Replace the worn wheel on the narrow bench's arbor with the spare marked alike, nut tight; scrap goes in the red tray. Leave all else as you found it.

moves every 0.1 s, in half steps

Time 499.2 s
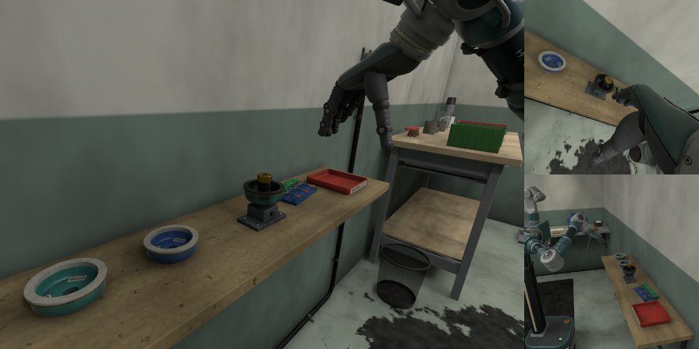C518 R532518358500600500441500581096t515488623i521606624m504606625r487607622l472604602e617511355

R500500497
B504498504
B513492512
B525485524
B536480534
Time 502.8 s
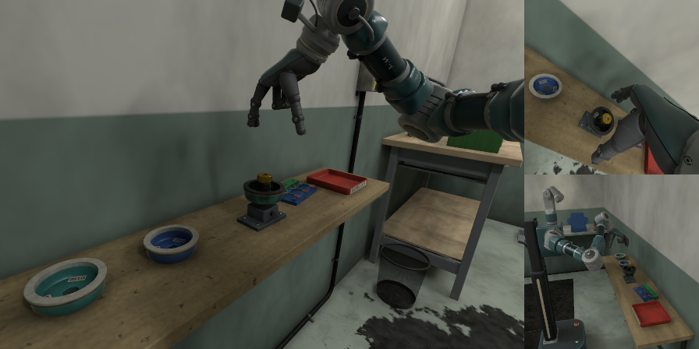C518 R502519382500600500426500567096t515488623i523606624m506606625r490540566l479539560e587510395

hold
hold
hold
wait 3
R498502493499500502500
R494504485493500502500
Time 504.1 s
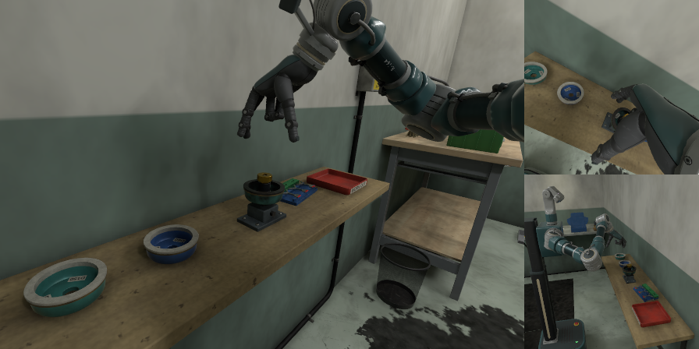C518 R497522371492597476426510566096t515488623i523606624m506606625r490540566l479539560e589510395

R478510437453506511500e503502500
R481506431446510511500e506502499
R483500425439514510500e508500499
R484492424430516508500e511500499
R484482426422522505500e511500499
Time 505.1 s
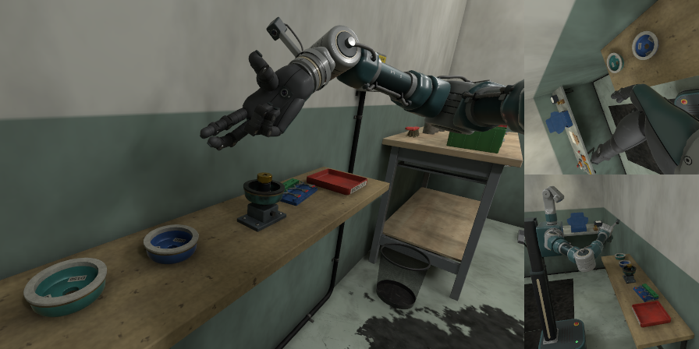C518 R485505339451491413453587517096t515488623i523606624m506606625r490540566l479539560e600506394

R466442530383550476500e514504498
R466446552377552474500e510502497
R468446566375550475500e506502499
R474444571375546477500e500508500
R481442569374540482500e492512501
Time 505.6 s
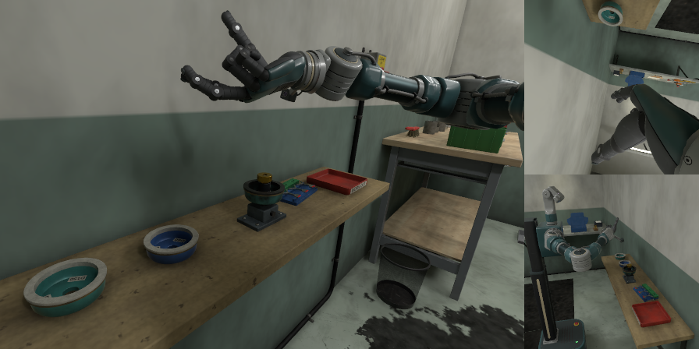C518 R475487358417445491464566435096t515488623i523606624m506606625r490540566l479539560e606504393

R489446563374532485500
R495458555376528486500
R500474548378526487500
R506494541379524486500
R510514533381522482500
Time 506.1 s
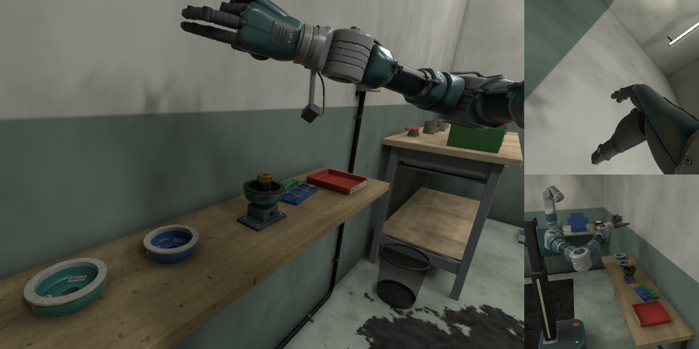C518 R474482376417493555447477418096t515488623i523606624m506606625r490540566l479539560e606504393

R514528521387522482500
R518540509391522480500
R524552499397524479500
R531556494406526477500
R539558493414528473500
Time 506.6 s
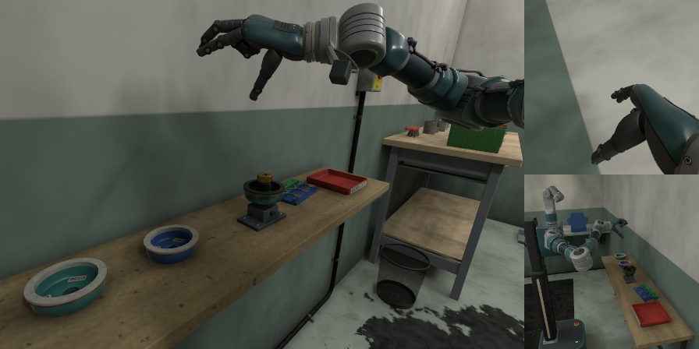C518 R481497378436563543425438479096t515488623i523606624m506606625r490540566l479539560e605504393

R548556500424534470500
R557554512436538467500
R564548523449540467500e508484499
R572540529459542468500e514478498
R575532531468540470500
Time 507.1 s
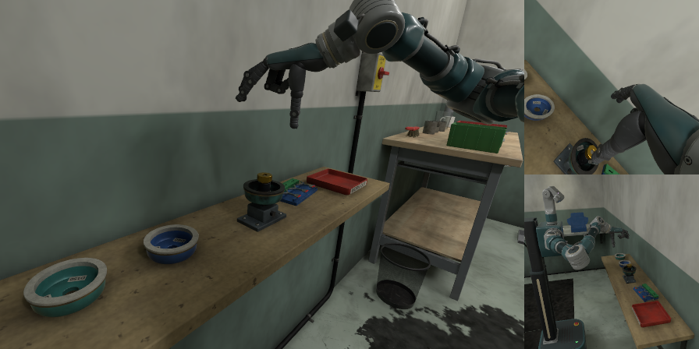C518 R499512383471594518414466537096t515488623i523606624m506606625r490540566l478539560e610499392

R573526530474536472500
R568520523477532474500
R563514517480528477500
R553510511485524480500e508480496
R543506506488518486500e504476495
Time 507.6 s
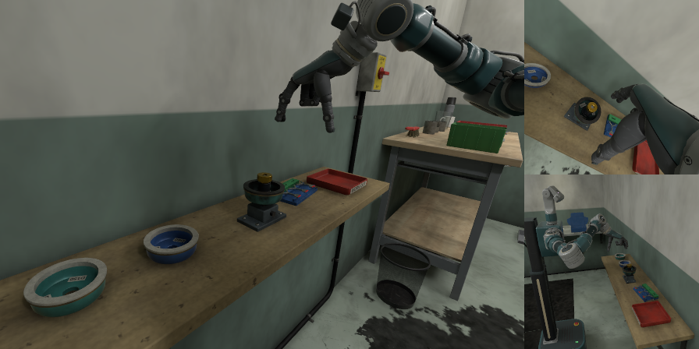C518 R517517389495600504423494564096t515488623i523606624m506606625r490540566l478539560e617496390

R534504502490514490500
R523504500493510492500
R510502497
R502500497
R501500496500500500500
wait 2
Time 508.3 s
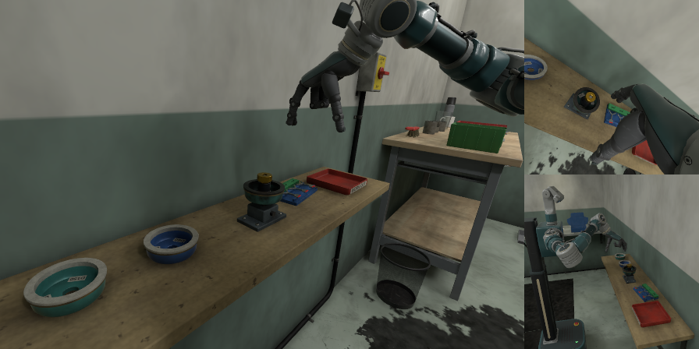C518 R521517390500600500427500568096t515488623i523606624m506606625r490540566l479539560e619494388

hold
hold
R501498493
R500498490
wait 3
R498504496500512500500t500505501i500491501m500494500
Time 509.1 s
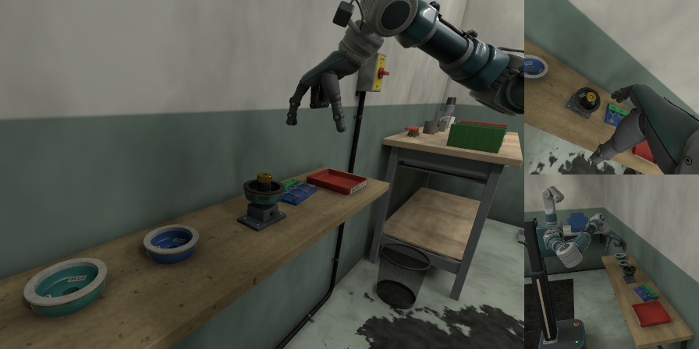C518 R521517389500600500427500568096t515488623i523606624m506606625r490540566l479539560e619494389

R495510496500524500500t500511501i500486501m500489500
R492514497501530498500t500511501i500487500m500488500
R491514498501534498500t500512500i501489500m500488500
R491514498502536501500t500512500i501488500m500488500
R491514498502536501500t500512500i500487500m500488500
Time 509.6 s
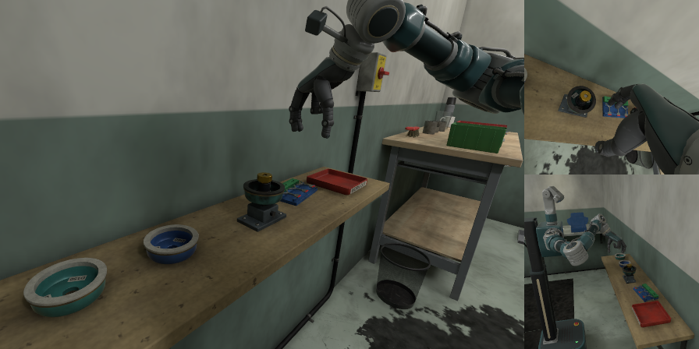C518 R519521390500600500449500586066t515505624i524585625m506588625r490540566l478539560e611494392

R491514498501536498500t500512500i500495500m500488500
R490514500501536498500t500504500i500496500m500495500e442494512
R487514500500536500500t500503500m500495500
R488514498500536500500t500503500e447492509
R489516501500536500500t500499500m500499500l500500499e449484506
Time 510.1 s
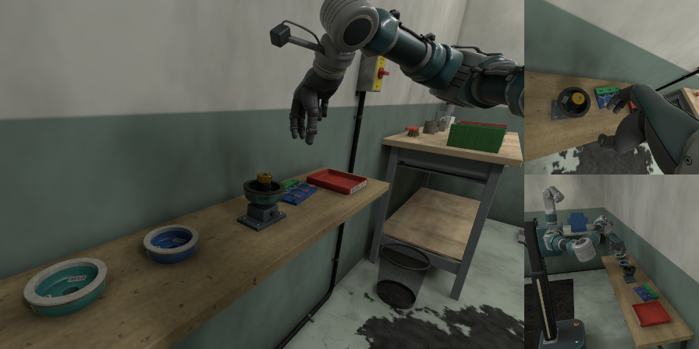C518 R516525391500600499481501598046t515515624i524577625m506576625r490540566l479539560e599492394

R488514503503536500500t500509499i499494499m500496499r500501499e448482505
R486514502503536500500t500502500i500499500m501500500r500501500e446482503
R486514502500536500500t500507499i500497500m500497499e446482501
R485512503500538500500t500498500i500503500m500501500r500500501e449480500
R485514503502536501500i500502500e446482498
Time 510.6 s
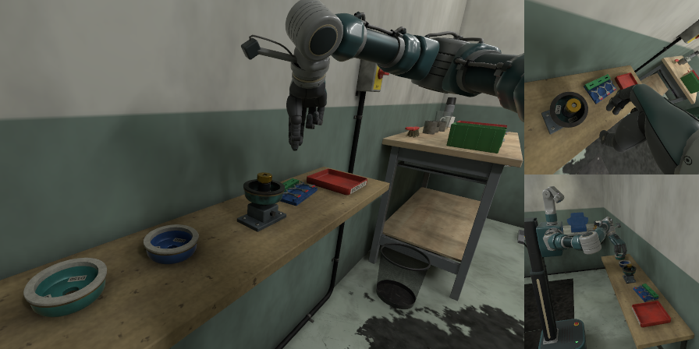C518 R512529393500600500516500599038t515521624i524574625m506574625r490541566l478539559e588485394

R485514503502536501500e447482496
R483514505500536500500e444482494
R482514506500536500500e445480492
R482514506500536500500e443482491
R482514506502536501500e442486490
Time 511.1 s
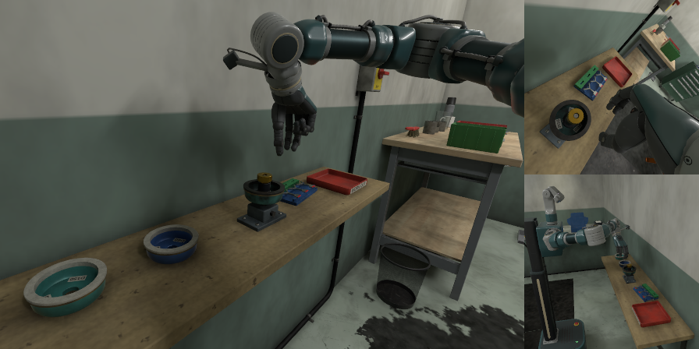C518 R507533395500600500549500587042t515518624i524576625m506575625r490540566l478539559e577479393

R481514508502536501500e443488488
R480516509500536500500e440490486
R480514509500536500500e438490484
R478514508500536500500e437494483
R480514509502534501500e438496482
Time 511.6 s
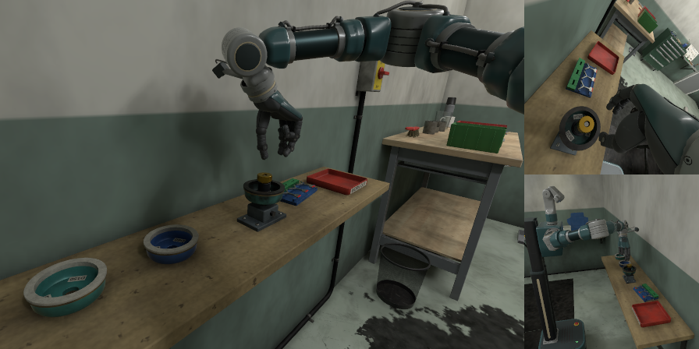C518 R501537399500600499576500565042t515518624i524576625m506575625r490540566l478539559e565474389

R483512509502528501500e444496481
R488508506500522500500e448496482
R494504501500512500500e462502487
hold
hold
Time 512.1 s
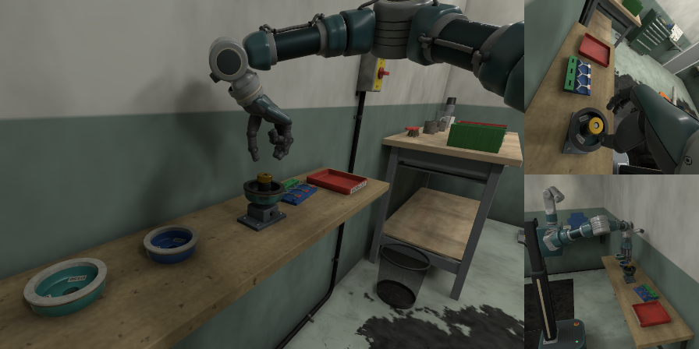C518 R498539401500600500586500551042t515518624i524576625m506575625r490540566l478539559e559471386

hold
R498520496e469512494
R497540495e462512490
R497546495e459522493
R497542495e464530497
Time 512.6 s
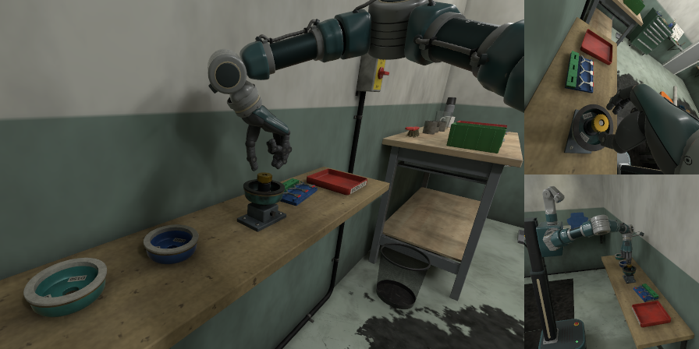C518 R497545401500600500586500552042t515518624i524576625m506575625r490540566l478539559e557471386

R500538497
R502530497t500502500i500498500m500498500
R501518496t500508500i500492500m500492500
R501510496t500511500i500489500m500489500
Rt500511500i500489500m500489500
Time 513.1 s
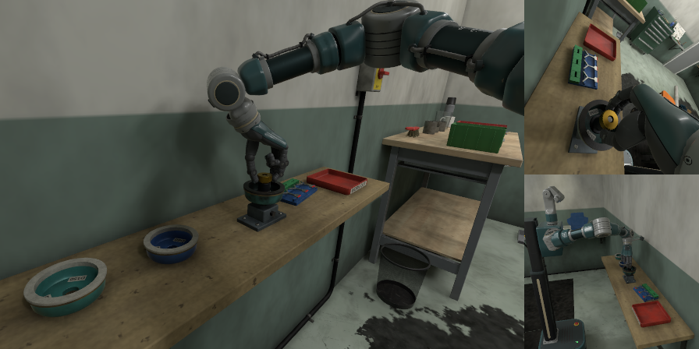C518 R497552401500600500586500551030t515525624i524570626m506569625r490540566l478539559e555475386

Rt500501500i500499500m500500499
Rt502517495i498493497m500494497r500500498l501501498
Rt503532487i497485494m499487493r500500497
Rt504537483i497480493m499482492r500500497l501501497
R501500496500498500500t504535484r500500497
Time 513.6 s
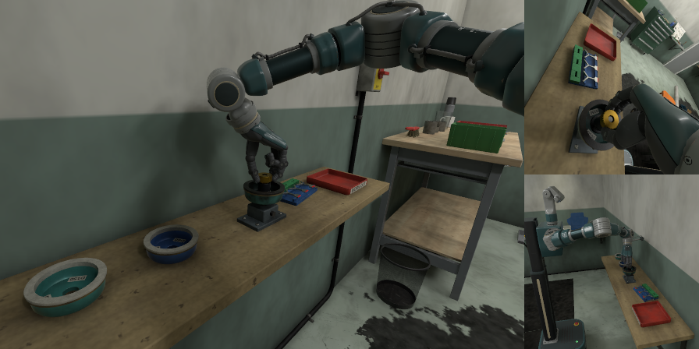C518 R497552401500600500586500552026t515528624i524569625m506568624r490540564l479540557e555475386

R504500495500488500500t505537484i497477493m500480492r500500497l500500498
R504500495500478500500r500500497l500500498
R502500497500472500500t504537483r500500497l500500498
R500500497500470500500
R500500497500468500500m499482492r500501497l500501498
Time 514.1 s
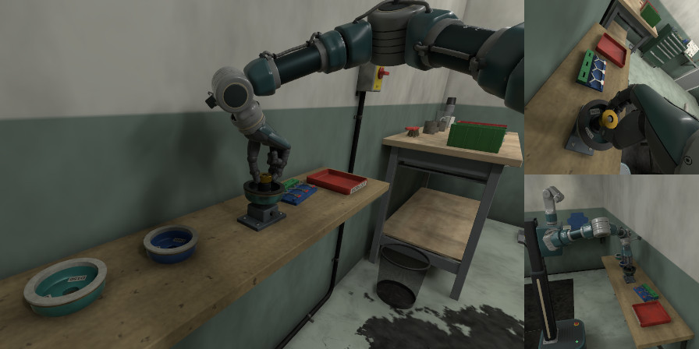C518 R497552401500600499574500567025t520527624i523569625m506566624r490540559l479540554e558474387

R498500499500466500500
R498500499502464501500t497537483i498477492m500484493l500501498e500500500
R498500499502462501500t495537483r499501499
R497500500500458500500
R497502500500452500500t492537483r500501499l500501499
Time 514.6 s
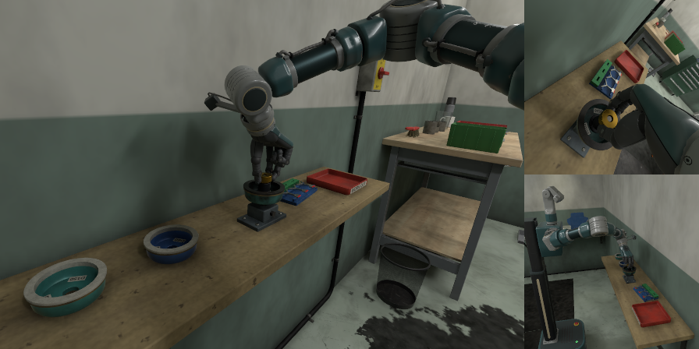C518 R498552401500600500547500588024t523528624i523569625m504564624r490542557l478541551e564471388

R497502500500440500500e533522516
R497502500500428500500t492537483r500501499
R500504500498414499500
R501504498498402499500t503537483i498480493m500480491e582538519
R502504497497396500500t507537484i498482494
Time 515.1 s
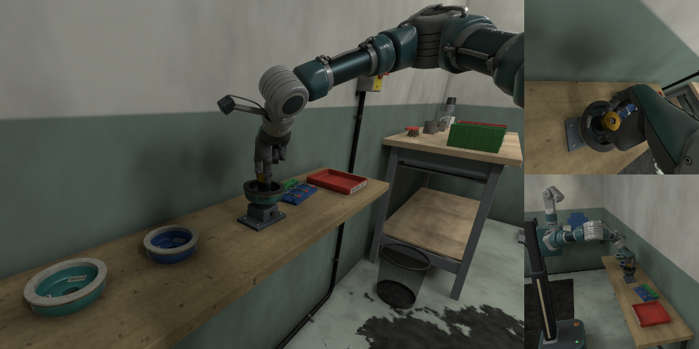C518 R497552401501600500477500597024t507527623i525565625m505568625r490543556l478542551e582476392

R504506498497396500500t509538484i497484495
R503506500498406499500
R501506498498414499500t510539483m500481492e541518500
R501508498497420500500
R501508498497428500500
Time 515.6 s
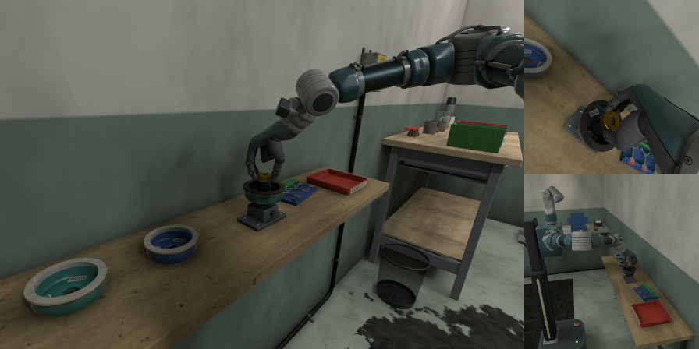C518 R497551401500600500411500546025t511526624i525566625m505567624r490543556l478542551e602482392

R500508497497432500500i497482494
R501508496497432500500e484540510
R499508494498430499500e476562514
R499508494497428498500e462570516
R499508494496420499500t507539482m500483493e446574516
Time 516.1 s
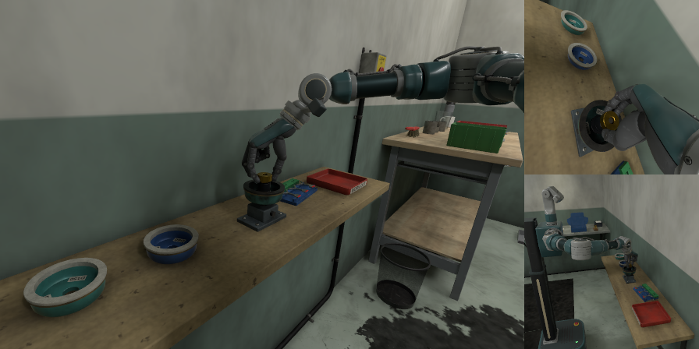C518 R497551402500600501401500483025t512526624i525566625m505566624r490543556l478542551e603493394

R501508493496408499500e424562516
R499508492496398499500e402542511
R499506492496394499500e381528508
R500506490496400499500
R500504490497412498500t506540482i496481493
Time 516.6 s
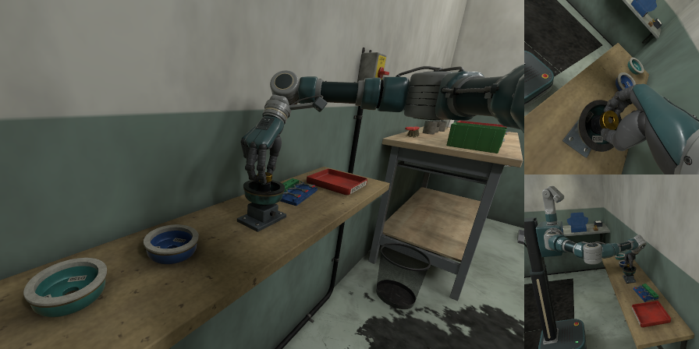C518 R497551402499600500452500412025t514526624i525566625m505566624r490543556l478542551e585501396

R500504490498430499500t503523493i497489497m500491497e397508492
R502504488498454499500t500502500i500499500m500499500e419500492
R502504488498474499500t498499500i500501500m500501500e443504491
Rt498500499i501502500m500502500
Rt499500499i500502500m500503500
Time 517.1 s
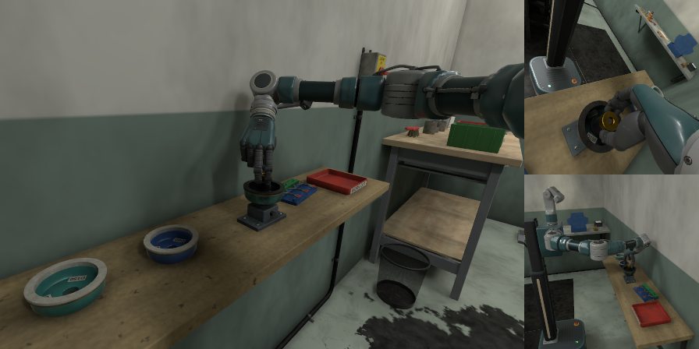C518 R497552401499600500489500401030t515522624i525567625m505566624r490543556l478542551e574501395

Rt499500499i500503500m500503500
Rt500497500i499504500m500505501r500498502l500499501
R501500496501504498500i499504500m501504501r500498506l501497503
R501500496501512498500t500499501r500500505l500498504
R502500497500530500500t500501500i499501500r500500503l501499506
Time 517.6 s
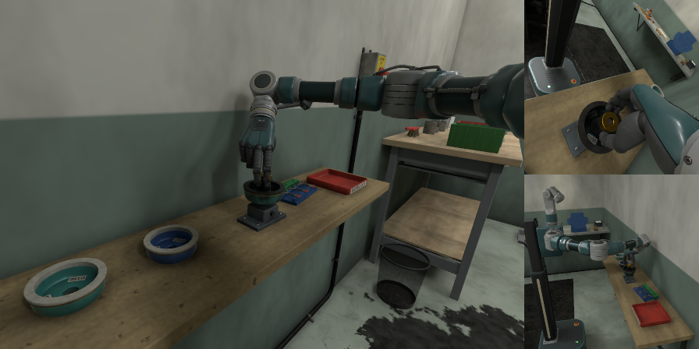C518 R496552401500600500485500401039t515519624i524573625m506572625r490541561l478540554e575501395

R502500497502552501500r500500502
R504502498502576501500t500502500r500500502l501499504
R502502497503596500500r500500502l500500502e560498502
R502502497503604500500r500500502
R500498497502602501500r500500502l500500501e557488496
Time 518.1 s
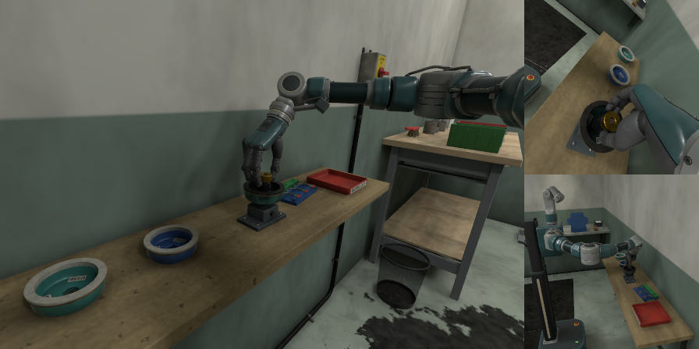C518 R497552401501600500422501437037t515521624i524573625m506572625r490541564l478539559e595500395

R501500498502596501500
R501500498502586501500r500499501e522476495
R501500496502578501500r500499501
R501498496503576500500
R501500496503576500500
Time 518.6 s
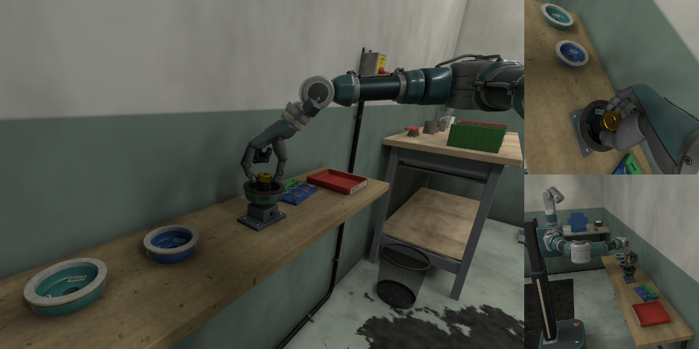C518 R497552401501600500401501511037t515521624i524573625m506572625r490540566l479539560e606494393

R501500498502576501500e468480505
R501498498502580501500
R500498497502588501500
R499500494503594500500
R501498496503602500500
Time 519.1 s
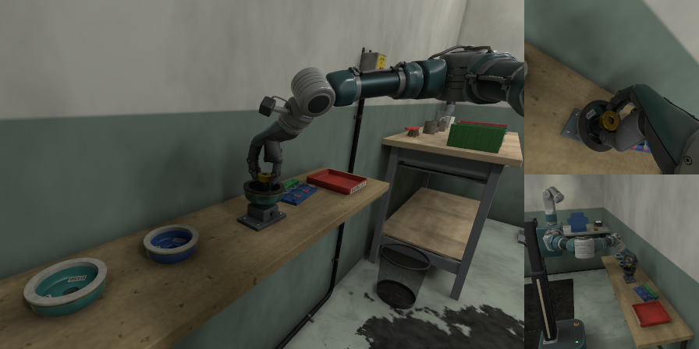C518 R497551402500600500438500578037t515521624i524573625m506572625r490540566l479539560e598490394

R501498496503608500500e385490506
R499498494503610500500
R501498493501610498500e383502494
R502502491500610500500e384500485
R501500493500610500500e387476475
